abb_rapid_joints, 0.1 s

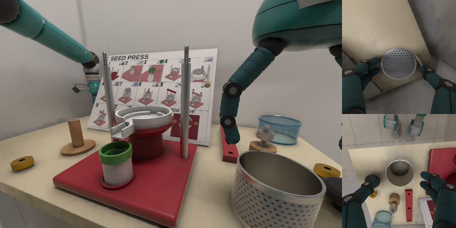R joints 131 40 -83 118 103 -80 0, 352 24 115, 0 -1 -100, -26 97 -1, 92, tips 0 -55 145, 12 54 147, -12 54 146. L joints 92 96 -91 54 -61 70 48, 475 669 16, 4 -2 -100, 30 95 -1, 85, tips 0 52 146, 12 -51 146, -12 -51 147. Torso joints 363. Base. Head 34 15. Camera 169 53 173, 80 55 -26, 56 -83 0
T_ROB_R: MoveAbsJ [131.0,39.7,-83.4,117.9,103.2,-80.3,0.0], vmax, fine, tool0;
T_ROB_R: g_MoveTo 92.4;
T_ROB_R: Set_thumb [0.0,-55.5,145.2];
T_ROB_R: Set_index [11.5,53.9,146.8];
T_ROB_R: Set_middle [-11.5,54.2,146.5];
T_ROB_L: MoveAbsJ [91.6,95.7,-91.3,54.4,-60.8,69.8,47.7], vmax, fine, tool0;
T_ROB_L: g_MoveTo 85.4;
T_ROB_L: Set_thumb [0.0,51.8,145.7];
T_ROB_L: Set_index [11.5,-50.7,146.5];
T_ROB_L: Set_middle [-11.5,-50.6,146.5];
Set_torso [362.8];
Set_base [0.0,0.0,0.0];
Set_head [34.4,15.0];

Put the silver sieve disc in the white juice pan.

T_ROB_R: MoveAbsJ [131.0,39.6,-83.4,117.7,103.2,-80.3,-0.1], vmax, fine, tool0;
T_ROB_R: g_MoveTo 92.9;
T_ROB_R: Set_thumb [0.0,-55.7,145.2];
T_ROB_R: Set_index [11.5,54.2,146.7];
T_ROB_R: Set_middle [-11.5,54.6,146.4];
T_ROB_L: MoveAbsJ [91.2,95.9,-91.4,55.0,-60.8,68.8,47.9], vmax, fine, tool0;
T_ROB_L: g_MoveTo 75.5;
T_ROB_L: Set_thumb [0.0,47.3,145.7];
T_ROB_L: Set_index [11.5,-45.7,146.4];
T_ROB_L: Set_middle [-11.5,-45.0,146.5];
Set_base [-0.1,-0.1,0.0];
Set_head [34.2,15.0];
